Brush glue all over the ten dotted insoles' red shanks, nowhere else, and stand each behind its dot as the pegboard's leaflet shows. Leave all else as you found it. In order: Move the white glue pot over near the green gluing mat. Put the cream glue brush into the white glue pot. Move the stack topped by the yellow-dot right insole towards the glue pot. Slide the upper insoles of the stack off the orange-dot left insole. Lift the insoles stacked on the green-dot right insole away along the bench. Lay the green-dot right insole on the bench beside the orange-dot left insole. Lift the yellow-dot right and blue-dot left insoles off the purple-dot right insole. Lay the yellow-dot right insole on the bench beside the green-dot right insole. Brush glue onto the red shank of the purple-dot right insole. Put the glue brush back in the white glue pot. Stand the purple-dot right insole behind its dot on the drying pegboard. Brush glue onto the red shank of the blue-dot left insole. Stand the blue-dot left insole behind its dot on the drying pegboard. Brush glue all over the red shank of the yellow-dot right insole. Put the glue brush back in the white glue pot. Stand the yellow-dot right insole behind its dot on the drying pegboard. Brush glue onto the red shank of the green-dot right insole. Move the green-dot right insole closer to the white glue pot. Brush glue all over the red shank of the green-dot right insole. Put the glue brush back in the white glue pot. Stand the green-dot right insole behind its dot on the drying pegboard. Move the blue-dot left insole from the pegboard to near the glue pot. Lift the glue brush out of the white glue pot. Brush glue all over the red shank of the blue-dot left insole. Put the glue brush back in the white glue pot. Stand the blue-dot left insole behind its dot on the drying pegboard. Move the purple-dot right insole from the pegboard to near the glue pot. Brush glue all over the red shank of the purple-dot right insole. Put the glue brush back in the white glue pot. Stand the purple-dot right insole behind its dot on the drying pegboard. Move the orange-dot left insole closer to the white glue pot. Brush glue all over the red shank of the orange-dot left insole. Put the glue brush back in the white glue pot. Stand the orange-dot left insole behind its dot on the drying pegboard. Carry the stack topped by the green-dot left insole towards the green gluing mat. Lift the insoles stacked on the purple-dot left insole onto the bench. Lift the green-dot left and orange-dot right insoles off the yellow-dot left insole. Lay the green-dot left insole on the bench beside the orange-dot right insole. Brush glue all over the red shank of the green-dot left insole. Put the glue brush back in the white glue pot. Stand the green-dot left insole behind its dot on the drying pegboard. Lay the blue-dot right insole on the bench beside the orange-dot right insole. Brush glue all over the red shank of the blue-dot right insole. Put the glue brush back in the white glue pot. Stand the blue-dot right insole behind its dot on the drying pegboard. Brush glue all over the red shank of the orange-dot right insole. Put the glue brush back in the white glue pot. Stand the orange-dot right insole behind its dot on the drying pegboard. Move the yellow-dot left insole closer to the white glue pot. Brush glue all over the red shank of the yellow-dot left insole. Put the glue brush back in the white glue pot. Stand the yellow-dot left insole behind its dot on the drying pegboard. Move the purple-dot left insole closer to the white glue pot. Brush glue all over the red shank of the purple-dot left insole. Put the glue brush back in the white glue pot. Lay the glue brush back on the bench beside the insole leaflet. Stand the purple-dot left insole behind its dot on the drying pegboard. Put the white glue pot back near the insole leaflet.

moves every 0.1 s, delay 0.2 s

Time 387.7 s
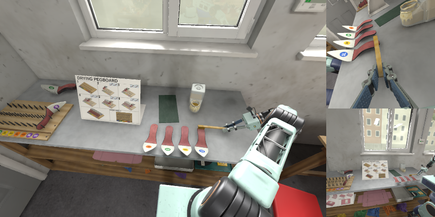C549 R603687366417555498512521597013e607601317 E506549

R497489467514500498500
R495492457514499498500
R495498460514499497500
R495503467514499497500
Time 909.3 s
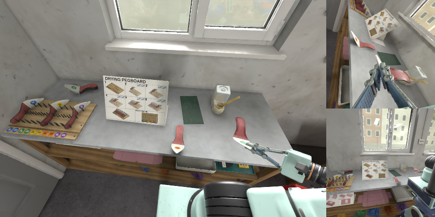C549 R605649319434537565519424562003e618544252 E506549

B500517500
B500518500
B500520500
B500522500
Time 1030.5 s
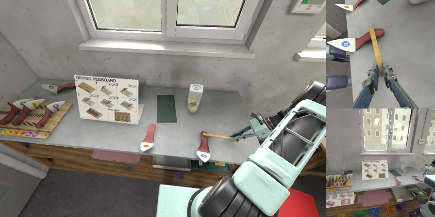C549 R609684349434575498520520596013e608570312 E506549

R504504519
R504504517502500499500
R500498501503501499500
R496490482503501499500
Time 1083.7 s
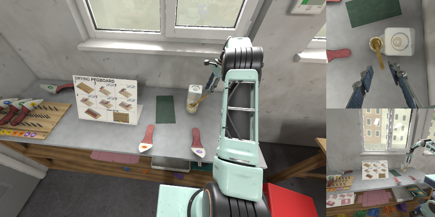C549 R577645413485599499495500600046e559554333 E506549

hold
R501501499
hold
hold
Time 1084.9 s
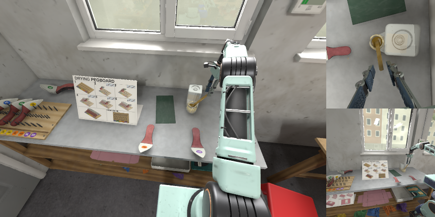C549 R578650414485599493491505599036e560564337 E506549

R498512499
R498506499
R499502500
hold
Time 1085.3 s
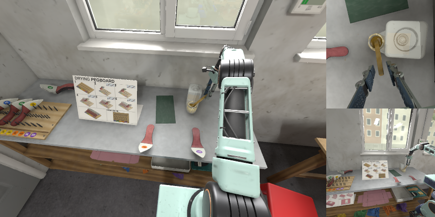C549 R577658414485599494491505599036e560565338 E506549

R500500500499500500474
hold
hold
hold
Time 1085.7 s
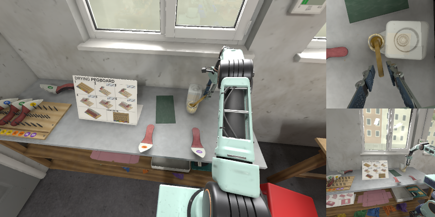C549 R576658414485599493491505599036e560566338 E506549

hold
hold
hold
R501500500501500500496
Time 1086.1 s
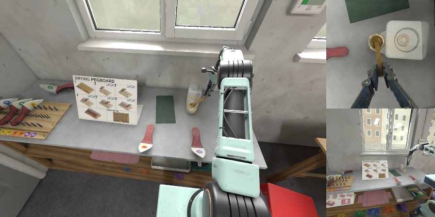C549 R576658414485599493491506599013e560566338 E506549

hold
hold
hold
hold
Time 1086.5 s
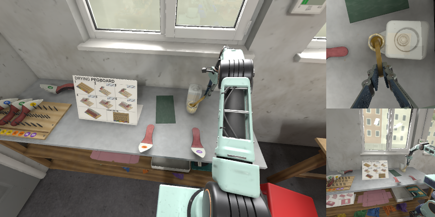C549 R577658414484599494491505599013e560565338 E506549

hold
R496496500501499496500
R492491500502498493500
R490487499503497490500
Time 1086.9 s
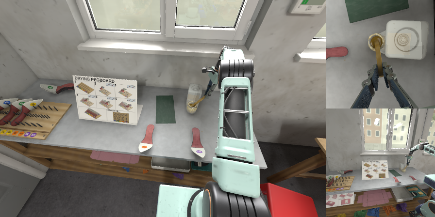C549 R577658414484599494491505599013e560565338 E506549

R490487499503497489500
R489486499503497489500
R489486499502498490500
R491484499502498490500
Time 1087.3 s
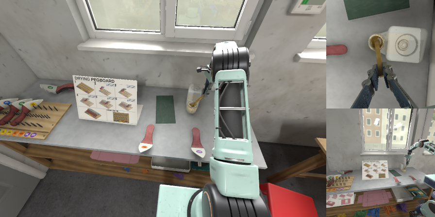C549 R573654413498600498488502599013e550555335 E506549

R492482499502498491500
R493478499502499491500
R495476499501500491500
R496480499500500494500
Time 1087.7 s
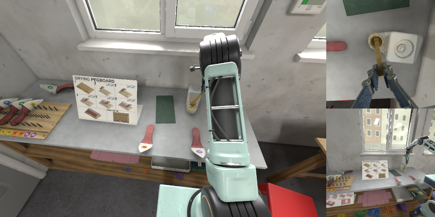C549 R569647413513599502485500599013e540547331 E506549

R498486500500500496500
R499492500500500497500
R498496500
R499498500
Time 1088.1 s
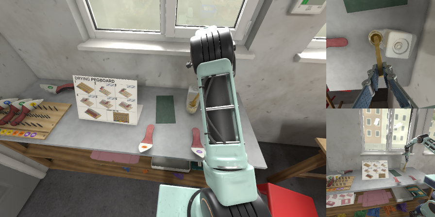C549 R567638412523597504484500599013e534543328 E506549

R500498500
R499498500501500499500
R499498500
R498497500
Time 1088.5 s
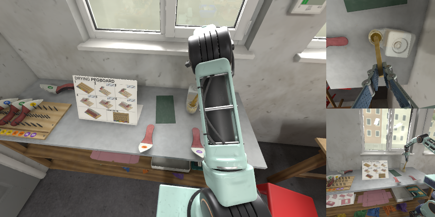C549 R567637412524597503484500599013e533543327 E506549

R499498500
R499498500500500499500
R499498499
R499498499
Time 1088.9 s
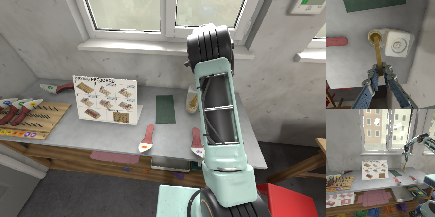C549 R566636412525597504484500599013e532542327 E506549

R500498500
R500498500500500499500
R499498500
R499498500
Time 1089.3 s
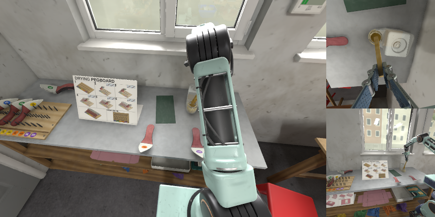C549 R566635412526596505484500599013e531541326 E506549

R499498500
R499498500500500499500
R499498500
R499498499
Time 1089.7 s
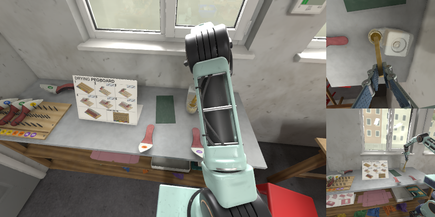C549 R565634412527596505484500599013e531541326 E506549

R499498500
R498498500500500499500
R498498500
R499498500
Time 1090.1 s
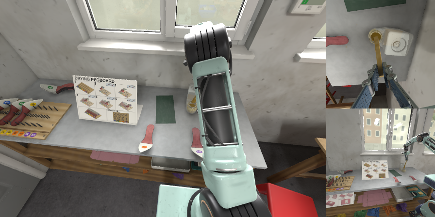C549 R565633412528596505484500599013e530541326 E506549

R500497500
R500497500500500499500
R499498500
R499498500
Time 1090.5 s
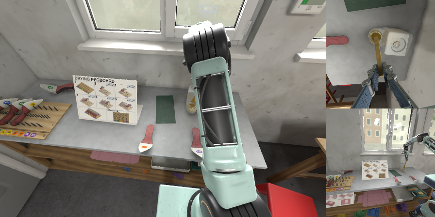C549 R565632412529596505484500599013e529541325 E506549

R499498500
R499498500
R499498500500500499500
R499498500
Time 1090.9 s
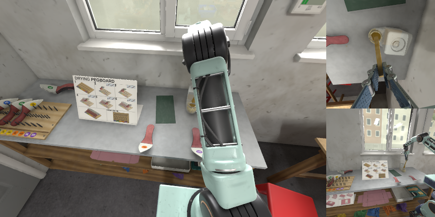C549 R564631412530595505484500599013e529540325 E506549

R499497499
R500492498
R501490495501501502500
R506498485501501509500
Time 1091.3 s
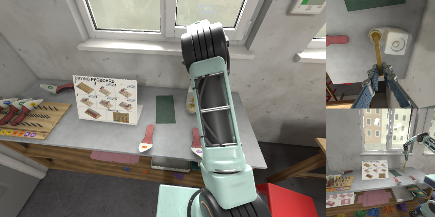C549 R564630412531595505484500599013e528540325 E506549

R512508475501502515500
R515513471501502519500
R514516471500502519500
R514518472500502518500
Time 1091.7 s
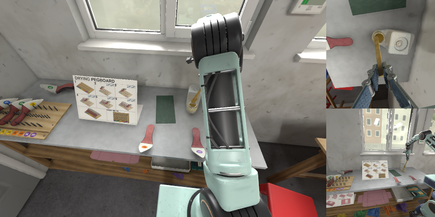C549 R567630406519598506486497599013e534533320 E506549

R514520471500502518500
R514520471500502519500
R514521471499502519500
R514523472499502518500
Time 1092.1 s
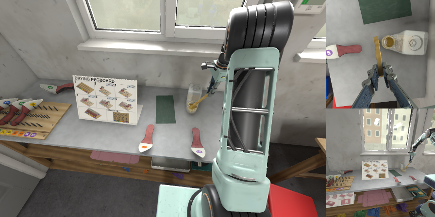C549 R572636395495600506490494599013e549529316 E506549

R514525472499502518500
R514525471499502518500
R514526471499502518500
R514528471499502518500
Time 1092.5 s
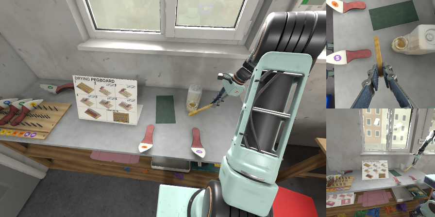C549 R579647381465593505496493600013e566532315 E506549

R514530471499502518500
R514531471498502518500
R514532471498502518500
R514533472498501518500
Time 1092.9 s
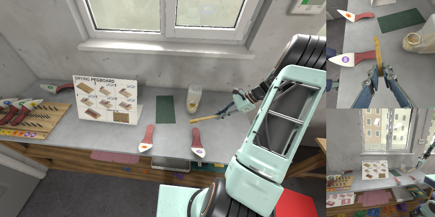C549 R585659368441580505501494600013e584543316 E506549

R513534472498501517500
R510528478499501513500
R506519486499501508500
R503510493499500503500
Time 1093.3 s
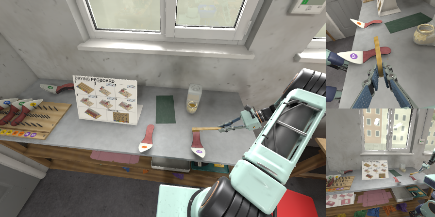C549 R591674356421561504504499600013e602564315 E506549

hold
R500500500500500500500
hold
R500501499
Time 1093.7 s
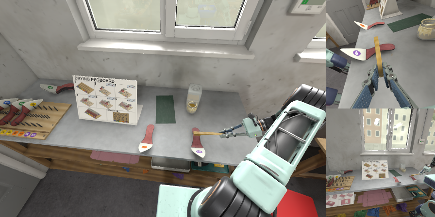C549 R593679352417555504504500600013e607573314 E506549

R499503494503500500500
R497506487507500499500
R496509478512500499500
R495511474514499499500e510492484
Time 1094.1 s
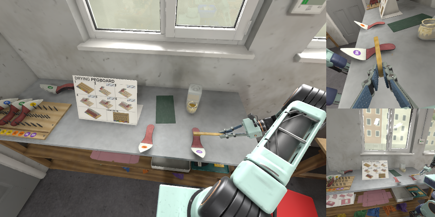C549 R593680351417555505504498600013e607573314 E506549

R495510477512499499500
R497509484508499499500
R499510491504499499500
R498512497
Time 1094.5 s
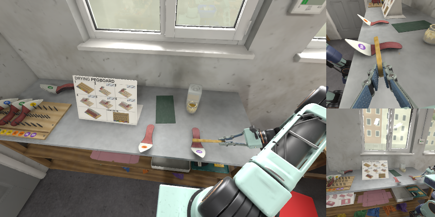C549 R591684341417554515504480598013e612569307 E506549

R488508501500500500500
R480504502
R485501501500500499500
R498500500500501498500
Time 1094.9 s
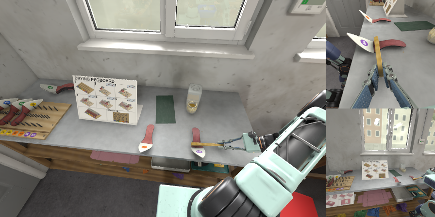C549 R589688339417554516503476597013e613571306 E506549

R512500499
R522500498
R526500498
R523500498
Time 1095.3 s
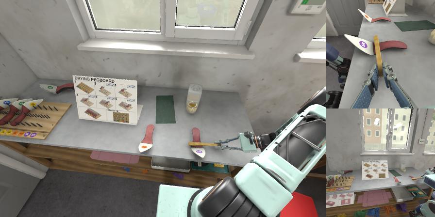C549 R587688339419556517504476597013e613569306 E506549

R503499500
R483498502
R473499503
R475501502
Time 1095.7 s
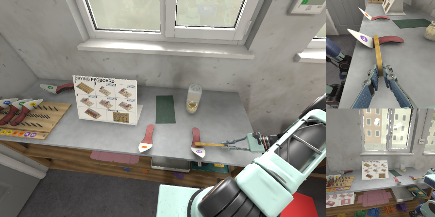C549 R595688339419555517504476597013e614572305 E506549

R485501501
R498501500500500499500
R512500499
R521500498500500499500
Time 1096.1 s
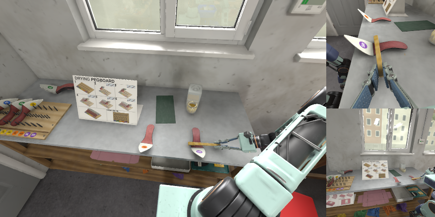C549 R585688339419556517504476597013e612569307 E506549

R526500498
R523500498
R503499499
R483498501
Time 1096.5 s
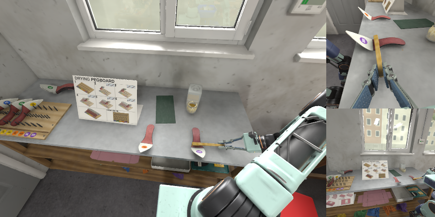C549 R593688339420557517503476597013e614570305 E506549

R474499503
R474501502
R485501501
R498501500500500499500
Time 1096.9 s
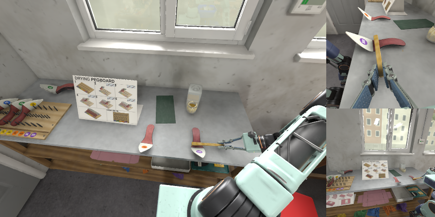C549 R590688339420557517504476597013e613569306 E506549

R512501499
R521500498
R526500498
R523500499500501499500
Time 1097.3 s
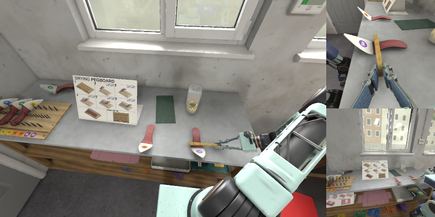C549 R587688339420558517503476597013e612568306 E506549

R504499500
R483498501500500500500
R473499502
R474500502
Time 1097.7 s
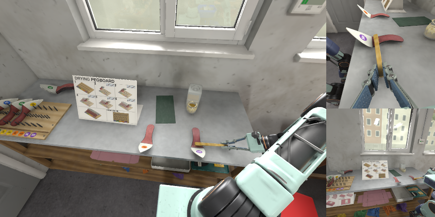C549 R595688339421558518504476597013e614570305 E506549

R485501501
R499501500500500499500
R513500500
R521500499
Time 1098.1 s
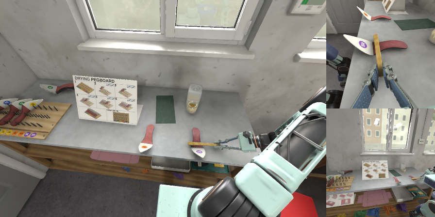C549 R585688339421559518504476597013e611566306 E506549

R525500498
R523500498
R504499499
R483498501
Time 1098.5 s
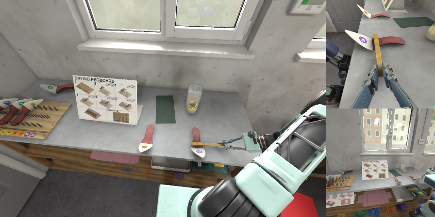C549 R593688339421559518503476597013e613568305 E506549

R473499503
R475500502
R486501501500500500500
R498501500500500499500
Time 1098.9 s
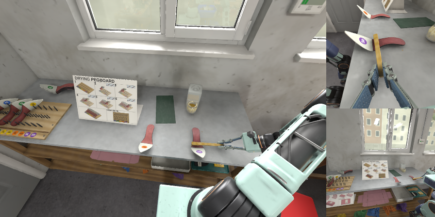C549 R589688339422559518503476597013e612567306 E506549

R511501499
R521501498
R526500498500500499500
R523499498
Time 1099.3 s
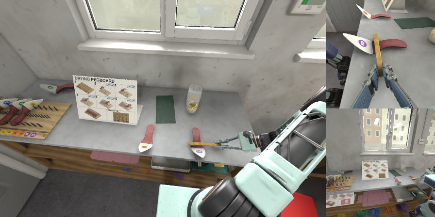C549 R587688339422560518503476597013e611566306 E506549

R504499500
R484498501
R473499502500500500500e491490507
R474500502
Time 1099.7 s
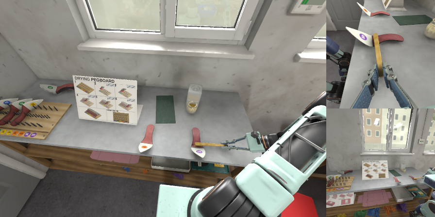C549 R594688339422561518503476597013e613568305 E506549

R485502501
R499502500500500500500
R512501499500501499500
R521500499
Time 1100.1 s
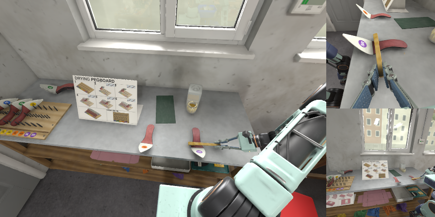C549 R585688339423561518503476597013e610564307 E506549

R525499498
R523500498
R504499500
R483497502
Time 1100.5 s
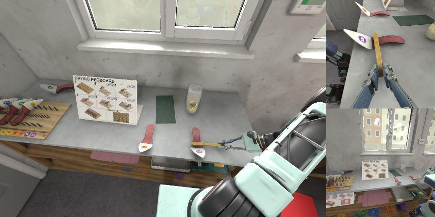C549 R593688339423562518504476597013e612566306 E506549

R473498502
R474500502
R486502501
R499502500500500499500
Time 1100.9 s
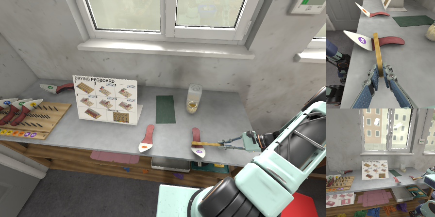C549 R589687339424562519504476597013e611564306 E506549

R512501499
R521500498
R524500498500500499500
R521500498
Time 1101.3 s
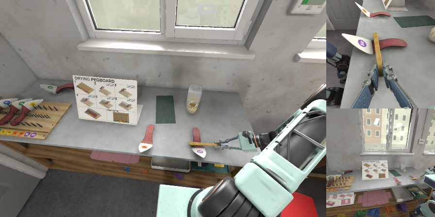C549 R587688339424562519504476597013e610564306 E506549

R513500499
hold
hold
hold
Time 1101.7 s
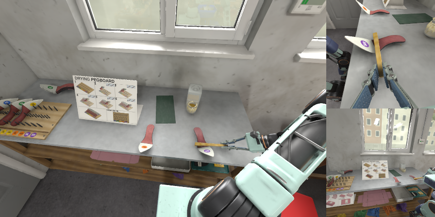C549 R596688339424563519503475597013e612566305 E506549

hold
hold
R499500501
hold
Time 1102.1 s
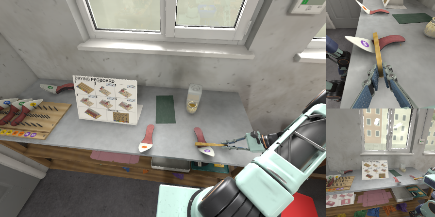C549 R596688339424563519503475597013e612566305 E506549

hold
hold
R516500512500493500500
R531499523500486500500
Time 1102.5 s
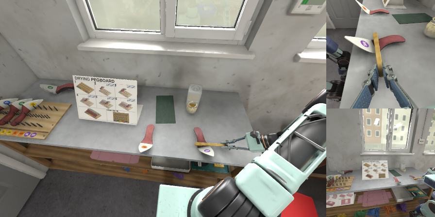C549 R596688339424563518503475597013e612566305 E506549

R537499528499483500500
R524499520500486499500
R500500507500493499500
R488501500
